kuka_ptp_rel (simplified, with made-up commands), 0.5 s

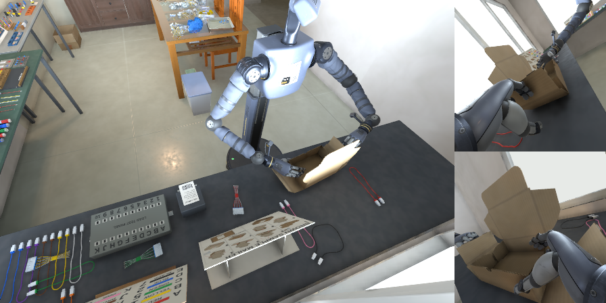R joints -1 40 -31 99 131 -19 -40, 462 -102 71, 9 91 -41, 96 4 29, 90, tips 15 -9 124, 21 95 126, 5 96 126, -8 96 121, -28 92 108. L joints 20 52 -34 87 125 -57 -87, 485 217 81, 13 -50 -85, -22 83 -52, 59, tips 15 -10 124, 24 -84 125, 6 -84 125, -10 -40 66, -21 -39 59. Torso joints 727. Base. Camera 848 -732 1012, -54 28 -80, 44 90 2

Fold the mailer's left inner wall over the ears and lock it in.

R: GRIP(88.3)
L: PTP_REL {A1 7.41, A2 -8.44, A3 -3.56, A4 -5.42, A5 -2.34, A6 -8.14, A7 -1.09}
L: GRIP(59.3)
